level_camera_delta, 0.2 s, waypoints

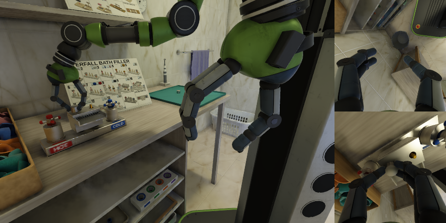R -340 183 540, 5 100 2, 92 -5 40, 17, tips 0 -17 144, 12 16 146, -12 17 146. L 66 112 197, -37 93 -1, 93 37 4, 60, tips 0 39 145, 12 -38 146, -12 -38 146. Base. Camera 314, -1 36 93, 100 2 0

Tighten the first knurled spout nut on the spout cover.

R500496500500499500486t500506497i500495498m500494498 L500500500500500500501t500500500i500499500m500499500 B500500500
